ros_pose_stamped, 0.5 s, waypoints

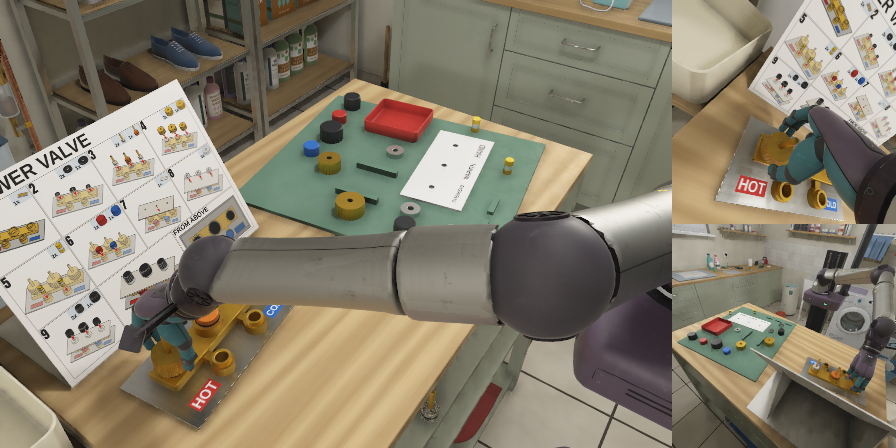R 606 403 916, -1 0 -100, 100 0 -1, 55, tips 15 11 124, 24 82 125, 6 82 125, -10 41 64, -22 40 58. Base. Camera 115 682 1577, 45 -62 -64, -81 -59 0
pose: {position: {x: 0.6063, y: 0.4026, z: 0.9161}, orientation: {x: -0.709, y: -0.706, z: 0.005, w: 0.005}}
gripper: {position: 0.0555}
thumb: {thumb_x: 0.0148, thumb_y: 0.0114, thumb_z: 0.1244}
index: {index_x: 0.0236, index_y: 0.0818, index_z: 0.1254}
middle: {middle_x: 0.0062, middle_y: 0.0819, middle_z: 0.1254}
ring: {ring_x: -0.0098, ring_y: 0.0410, ring_z: 0.0641}
little: {little_x: -0.0217, little_y: 0.0397, little_z: 0.0578}
base: {forward: 0.0000, left: 0.0000, turn_left: 0.000}

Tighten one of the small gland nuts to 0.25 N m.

pose: {position: {x: 0.6062, y: 0.4032, z: 0.9161}, orientation: {x: -0.336, y: -0.942, z: 0.003, w: 0.004}}
gripper: {position: 0.0557}
thumb: {thumb_x: 0.0150, thumb_y: 0.0115, thumb_z: 0.1245}
index: {index_x: 0.0245, index_y: 0.0822, index_z: 0.1254}
middle: {middle_x: 0.0057, middle_y: 0.0826, middle_z: 0.1254}
ring: {ring_x: -0.0098, ring_y: 0.0398, ring_z: 0.0660}
little: {little_x: -0.0214, little_y: 0.0395, little_z: 0.0587}
base: {forward: -0.0001, left: 0.0003, turn_left: 0.001}
